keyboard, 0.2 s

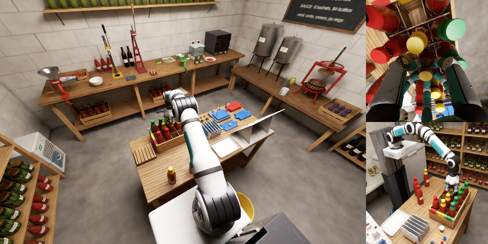R -100 793 778, 0 100 -1, 70 1 72, 31, tips 0 -25 146, 22 -8 146, 14 18 146, -13 18 146, -23 -8 146. Base. Camera 1010, 0 72 70, 100 0 0

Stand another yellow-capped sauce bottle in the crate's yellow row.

> a1 r8 z5 little -1 0 0
